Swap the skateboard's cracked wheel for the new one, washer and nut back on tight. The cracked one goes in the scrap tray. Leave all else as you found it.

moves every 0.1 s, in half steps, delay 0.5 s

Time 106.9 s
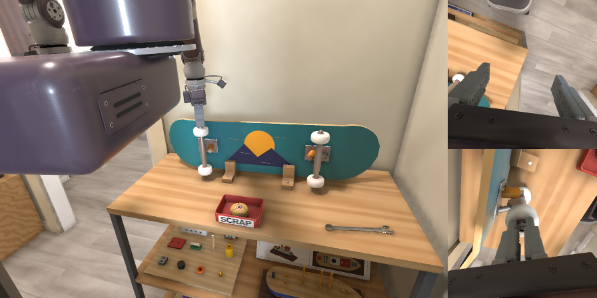C524 R472568453500600500499500400013e472465401 L398538402500600500401500512094e392416379

R500496500502612499500
R500496500502612499500
R500496500502612499500
R500496500502610499500
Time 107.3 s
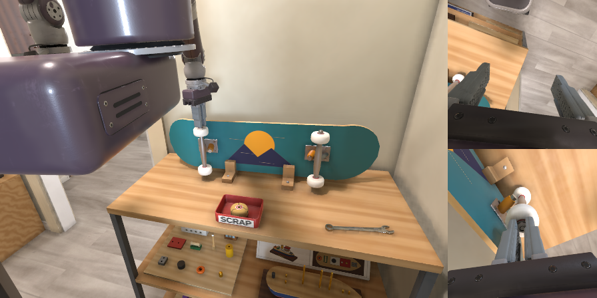C524 R472568453501600500427500432013e472465401 L398538402500600500401500512094e392416379

R500496500502610499500
R500496500502610499500
R500496500502612499500
R500496500502612499500
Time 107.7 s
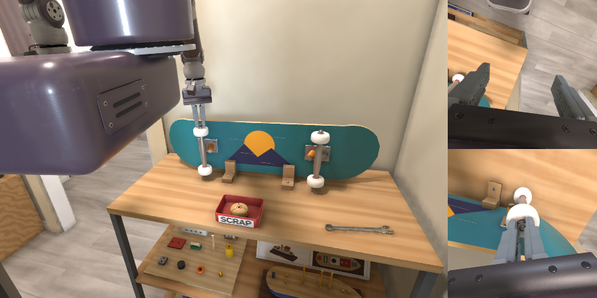C524 R472568453500600500400500506013e472465401 L398538402500600500401500512094e392416379

R500496500502612499500
R500496500502610499500
R500496500502610499500
R500496500502612499500
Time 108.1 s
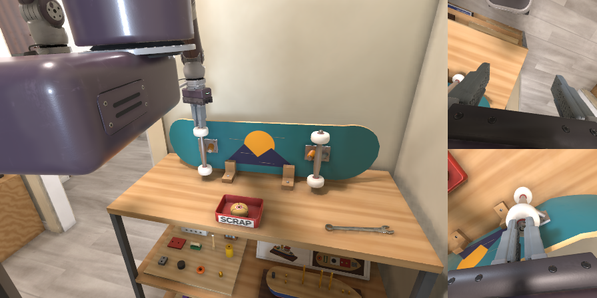C524 R472568453500600500434500576013e472465401 L398538402500600500401500512094e392416379

R500496500501612497500
R500496500501612497500
R500496500502610499500
R500496500502604499500
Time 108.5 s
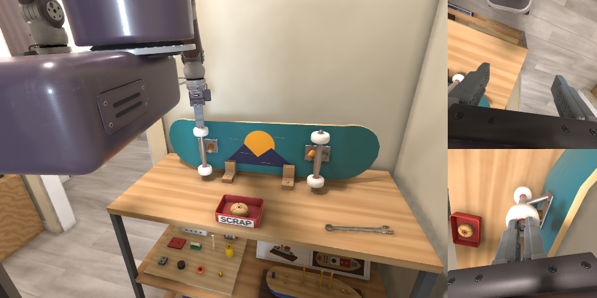C524 R472568453500600500509500600013e472465401 L398538402500600500401500512094e392416379

R499496498502566499500
R499496498500526500500
hold
hold
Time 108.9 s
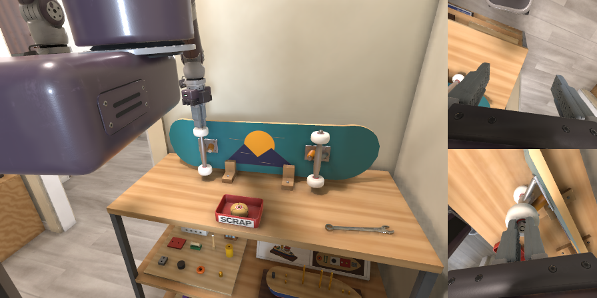C524 R472568453500600499578500562013e472465401 L398538402500600500401500512094e392416379

R499496498502500499510
hold
hold
hold
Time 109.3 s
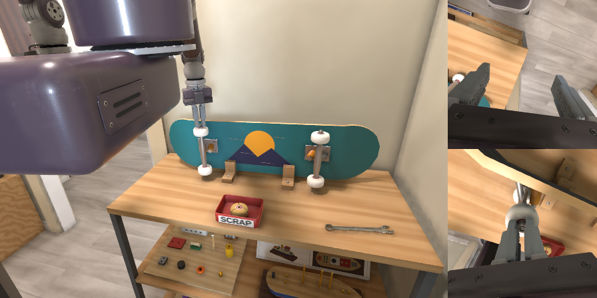C524 R472568453500600499596500527013e472465401 L398538402500600500401500512094e392416379

R501500497500492500500
R501500497500454500500
R501498497498414501500
R501498497498394501500
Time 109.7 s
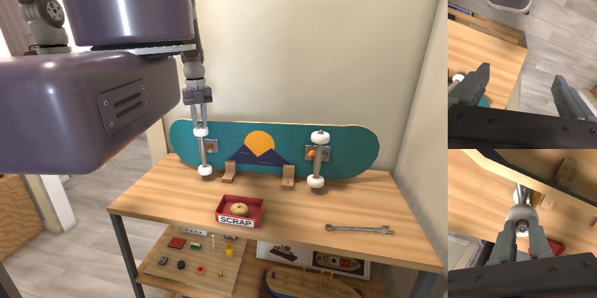C524 R472568453500600500596500527023e472465401 L398538402500600500401500512094e392415379

R501498497501390502500
R501498497501388502500
R499498498501388502500
R499498498498390501500
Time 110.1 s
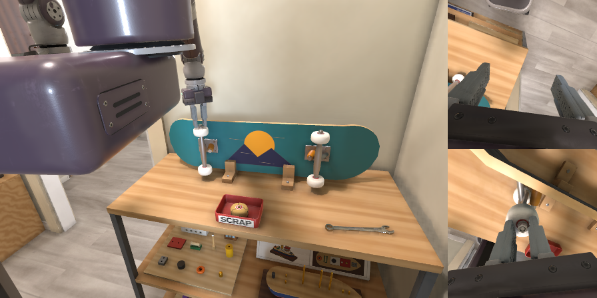C524 R472568453500600500588500547023e472465401 L398539402500600500401500512094e392416379

R501498497498388501500
R501498497500388500500
R501498497501388502500
R499498498501390502500
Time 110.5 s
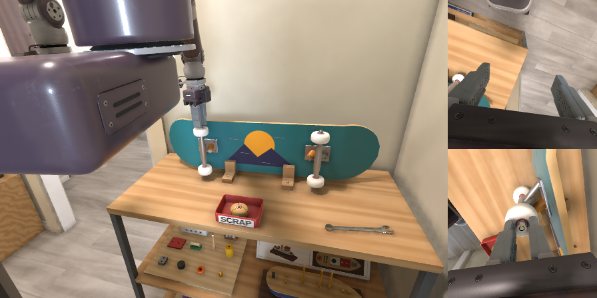C524 R472568453500600500528500596023e472465401 L398538402500600500401500512094e392416379

R499498498498390501500
R498498496498388501500
R501498497500388500500
R501498497501388502500
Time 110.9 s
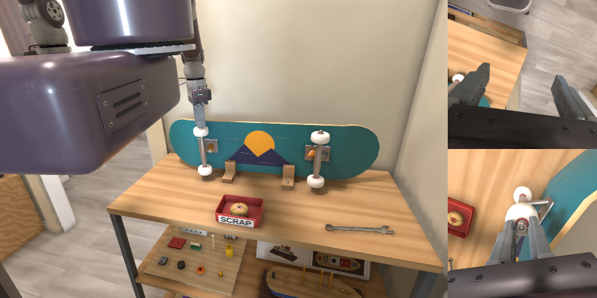C524 R472568453500600500450500587023e472465401 L398539402500600500401500512094e392416379

R501498497501390502500
R499498498500390500500
R499498498500388500500
R499498498500388500500
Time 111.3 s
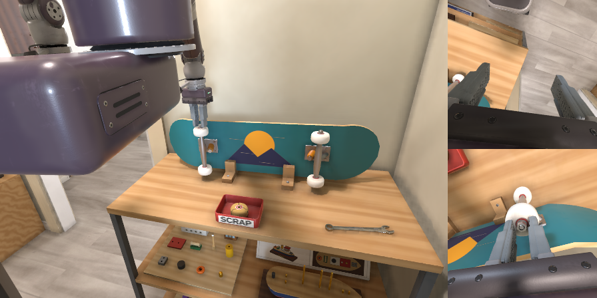C524 R472568453500600500403500524023e472465401 L398538402500600500401500512094e392416379

R501498497500390500500
R501498497500390500500
R501498497501388502500
R499498498501388502500
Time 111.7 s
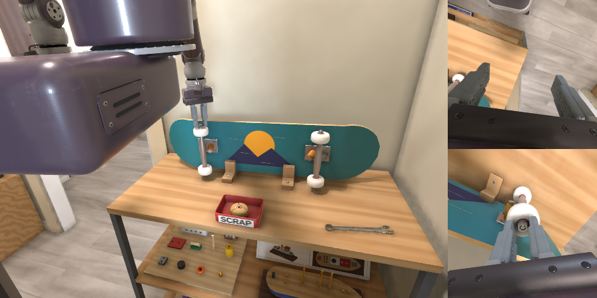C524 R472568453500600500415500447023e472465401 L398538402500600500401500512094e392416379

R499498498500390500500
R499498498500390500500
R501498497500396500500
R501498497500432500500
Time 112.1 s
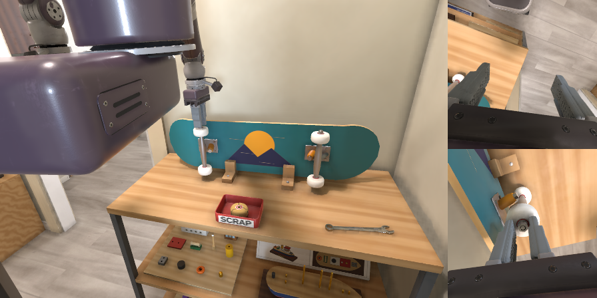C524 R472568453500600500479500402023e473465401 L398538402500600500401500512094e392416379

hold
R499498498500496500500
hold
R501498497500500500487
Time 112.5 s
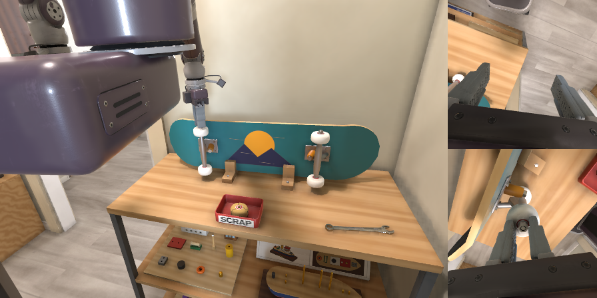C524 R472568453500600500556500417023e472465401 L398538402500600500401500512094e392416379

hold
R501498497501508502500
R499496498500546500500
R498496496500586500500
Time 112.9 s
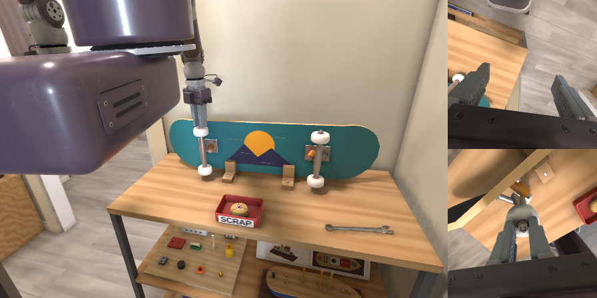C524 R472568453500600500572500430023e472465401 L398538402500600500401500512094e392416379

R498496496502608499497
R498496496502612499505
R499496498499612498500
R499496498500610500500
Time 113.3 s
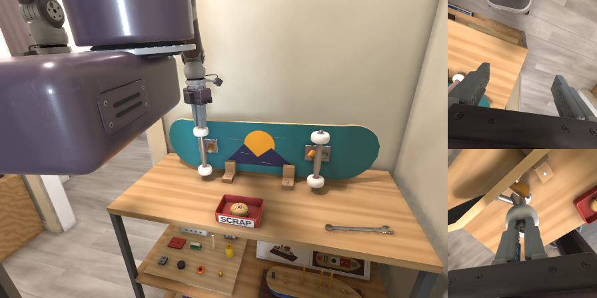C524 R472568453500600500562500422013e473465401 L398538402500600500401500512094e392416379

R499496498500610500500
R499496498500612500500
R499496498500612500500
R499496498502612499500
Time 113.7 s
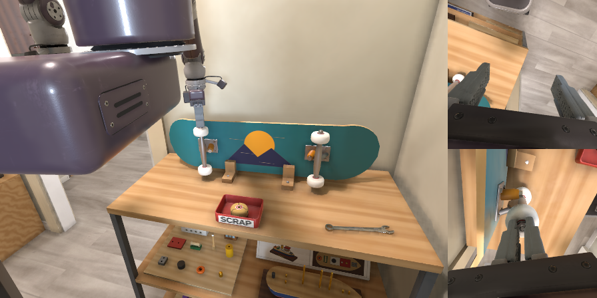C524 R472568453500600500488500401013e472465401 L398538402500600500401500512094e392415379

R499496498501612497500
R500496500499610498500
R500498500500610500500
R500498500502610499500
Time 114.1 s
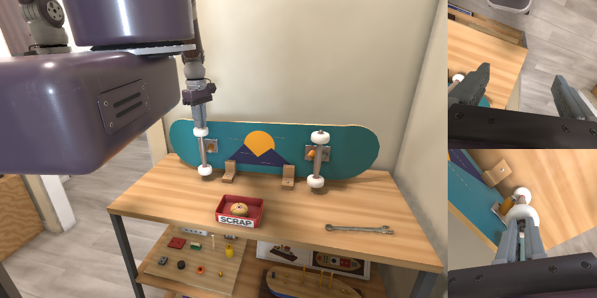C524 R472568453500600500420500440013e473465401 L398538402500600500401500512094e392415379

R500498500502612499500
R500498500502612499500
R500498500502612499500
R502498499502610499500
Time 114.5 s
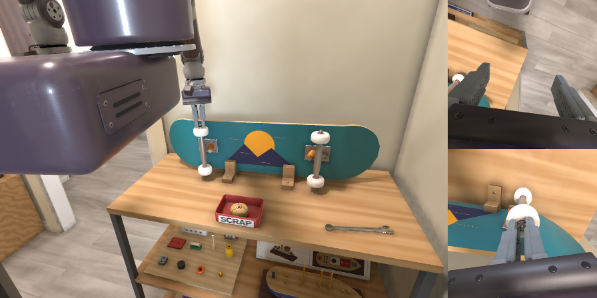C524 R472568453500600499401500515013e472465401 L398538402500600500401500512094e392415379

R502498499502610499500
R502498499501612497500
R501498497501612497500
R501498497502612499500
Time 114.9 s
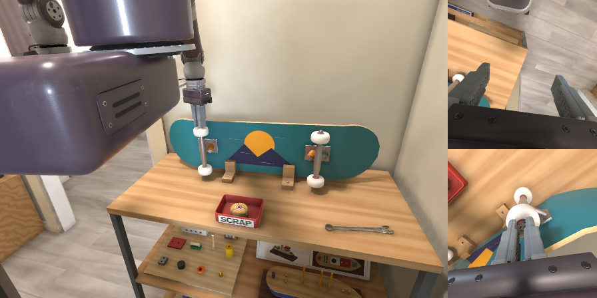C524 R472568453500600499443500582013e472465401 L398538402500600500401500512094e392416379

R501498497502610499500
R501498497500610500500
R501498497499612498500
R501498497499604498500
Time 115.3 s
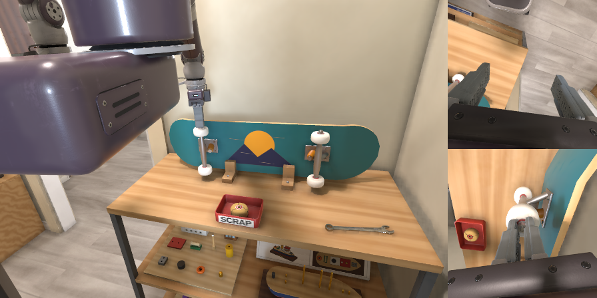C524 R472569453500600500520500598013e472465401 L398539402500600500401500512094e392416379

R501498497501566497500
R501498497502526499500
hold
hold
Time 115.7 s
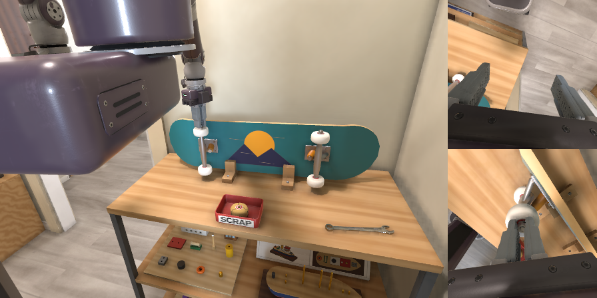C524 R472569453500600500584501554013e473465401 L398538402500600500401500512094e392416379

R501498497500500500510
hold
hold
hold
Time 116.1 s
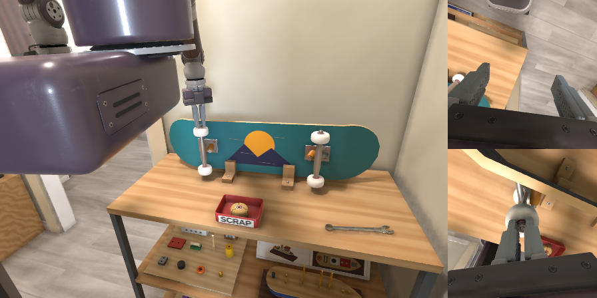C524 R472569453500600500596500526013e472465401 L398538402500600500401500512094e392416379

R498498496500492500500
R498498496500454500500
R499498498500414500500
R501498497500394500500
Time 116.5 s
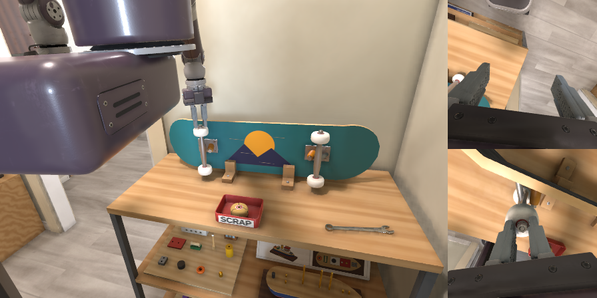C524 R472569453500600500596500526023e473465401 L398538402500600500401500512094e392416379

R501498497498388501500
R501498497499388503500
R499498498499388503500
R499496498501390502500
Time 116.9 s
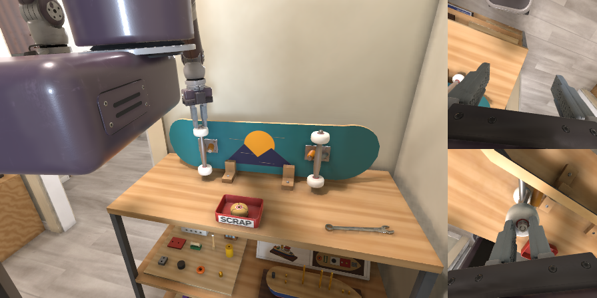C524 R472569453500600500584500555023e472465401 L398538402500600500401500512094e392416379

R499498498500390500500
R501498497500388500500
R501498497500388500500
R501498497501390502500
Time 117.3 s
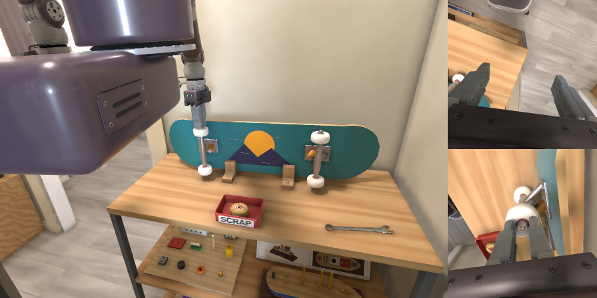C524 R472569453500600500518500598023e472465401 L398538402500600500401500512094e392416379

R501498497499388503500
R501498497498388501500
R499498498500390500500
R499498498500390500500
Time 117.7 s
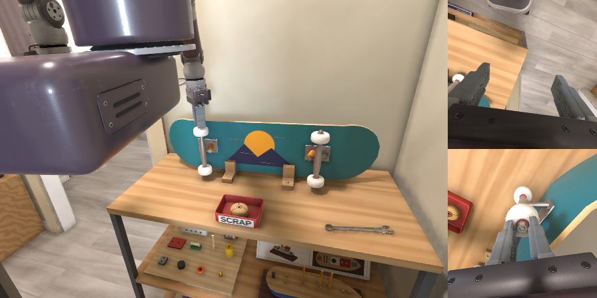C524 R472568453501600500442500581023e472465401 L398538402500600500401500512094e392416379

R499498498500388500500
R499498498500388500500
R501498497501388502500
R501498497499388503500
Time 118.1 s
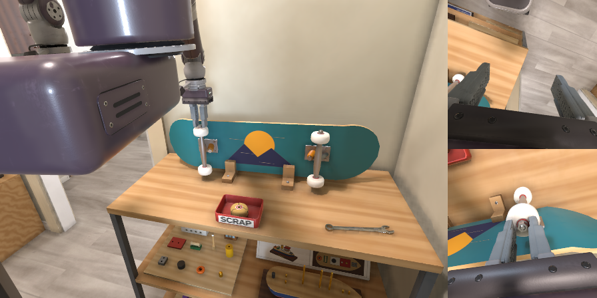C524 R472569453500600500401500515023e472465401 L398538402500600500401500512094e392416379

R501498497498390501500
R499498498500390500500
R499498498500388500500
R499498498501388502500
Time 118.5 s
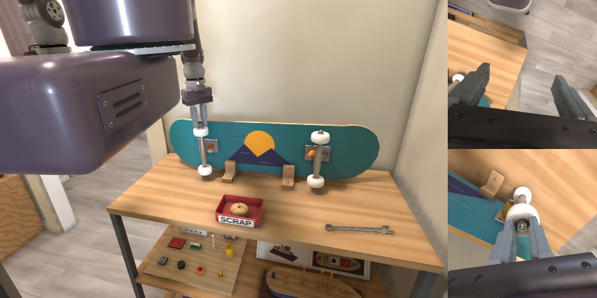C524 R472568453500600500421500438023e472465401 L398538402500600500401500512094e392416379

R501498497501390502500
R501498497501390502500
R501498497500396500500
R499498498500432500500
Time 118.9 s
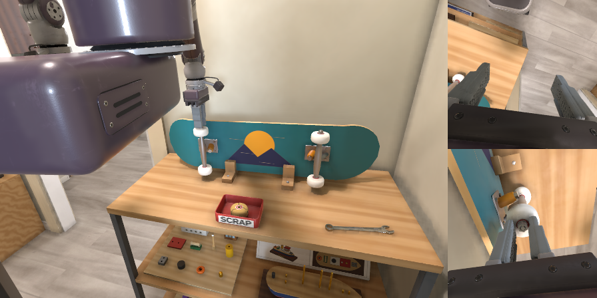C524 R472569453500600500490500401023e472466401 L398538402500600500401500512094e392416379

hold
hold
hold
R501498497500500500487
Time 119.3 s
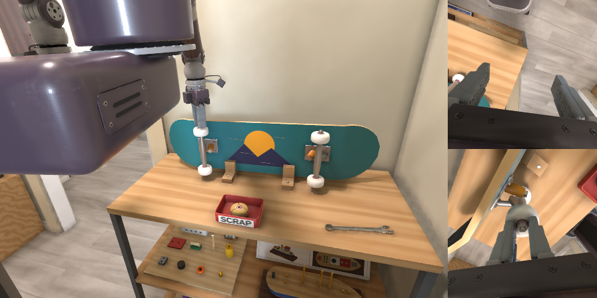C524 R472569453500600500563500422023e473466401 L398538402500600500401500512094e392416379

R501498497502508499500
R499498498502546499500
R499498498502586499500
R499498498500606500497
